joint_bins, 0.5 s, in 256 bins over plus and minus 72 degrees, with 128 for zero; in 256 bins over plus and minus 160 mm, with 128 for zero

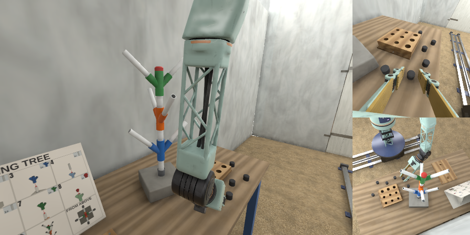R joints -17 72 104 -84 45 -5, 765 -26 34, 18 -69 -70, -97 -26 0, 52. Torso joints 157. Camera 511 494 534, 63 -73 -27, -75 -66 1

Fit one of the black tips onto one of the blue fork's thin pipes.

128 128 128 128 128 128 17 128
